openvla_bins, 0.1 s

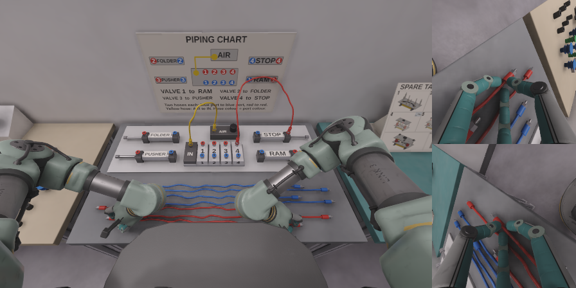R 253 273 622, 67 48 57, -75 41 53, 12, tips 0 -15 147, 12 6 147, -13 6 147. L -341 256 638, -67 45 59, -74 -45 -49, 13, tips 0 14 147, 13 -6 146, -13 -6 146. Base. Head 0 50. Camera 671, 0 -64 -77

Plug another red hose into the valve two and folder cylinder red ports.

128 128 128 128 128 128 7 128 130 128 126 127 128 129 127 128 128 128 128 128 128 128 13 128 127 128 127 129 128 129 129 128 128 128 128 128 128
